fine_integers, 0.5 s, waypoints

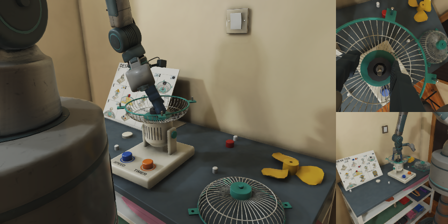R 455 211 193, 28 -27 -92, -53 -85 9, 70. Base. Camera 12 -460 464, 54 77 -33, 81 -59 -4
45467,21060,19342,28009,-7729,5195,7028,0,0,0

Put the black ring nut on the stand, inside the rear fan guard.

45494,20713,19287,28781,-6319,4560,7001,4,0,0
